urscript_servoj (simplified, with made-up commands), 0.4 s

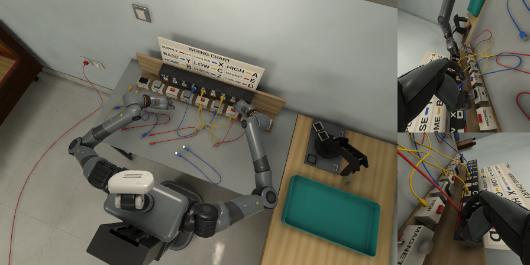R joints 44 55 -41 91 88 -37 -70, 716 -178 954, 65 7 -75, 8 98 16, 1, tips 18 33 107, 25 55 110, 6 45 64, -13 42 57. L joints 8 58 -6 133 68 -59 -41, 533 197 1008, 54 0 -84, -23 96 -15, 15, tips 18 -24 108, 26 -68 109, 6 -43 74, -13 -40 66. Torso joints 647. Base. Camera 95 -193 2108, 31 14 -94, 41 -91 0
right: servoj([0.7733, 0.9672, -0.7133, 1.5884, 1.5430, -0.6528, -1.2174])
right: rq_move(253)
right: set_thumb([0.018, 0.033, 0.107])
right: set_index([0.025, 0.055, 0.110])
right: set_middle([0.006, 0.045, 0.064])
right: set_ring([-0.013, 0.042, 0.057])
left: servoj([0.1391, 1.0069, -0.1006, 2.3266, 1.1934, -1.0304, -0.7071])
left: rq_move(214)
left: set_thumb([0.018, -0.024, 0.108])
left: set_index([0.026, -0.068, 0.109])
left: set_middle([0.006, -0.043, 0.074])
left: set_ring([-0.013, -0.040, 0.066])
set_torso([0.647])
set_base([0.000, 0.000, 0.0000])

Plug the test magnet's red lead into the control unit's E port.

right: servoj([0.7569, 0.9850, -0.7073, 1.6188, 1.5283, -0.6389, -1.1995])
right: rq_move(249)
right: set_thumb([0.018, 0.031, 0.107])
right: set_index([0.025, 0.057, 0.110])
right: set_middle([0.006, 0.045, 0.063])
right: set_ring([-0.013, 0.041, 0.057])
left: set_thumb([0.017, -0.024, 0.108])
set_base([0.000, 0.000, 0.0016])
